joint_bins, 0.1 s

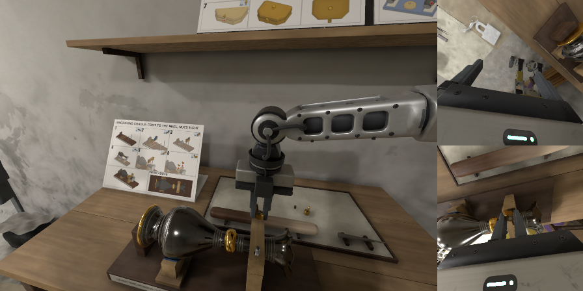R joints 120 41 -116 108 -70 79 83, 420 -168 164, 1 0 -100, -39 -92 -1, 16. L joints 148 57 -123 102 -59 101 -141, 381 300 308, 0 0 -100, 0 -100 0, 110. Torso joints 394. Base. Camera 131 -18 463, 90 -17 -39, -19 -98 0

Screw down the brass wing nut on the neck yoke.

132 126 123 128 131 125 169 0 128 128 128 128 128 128 128 255 128 128 128 128
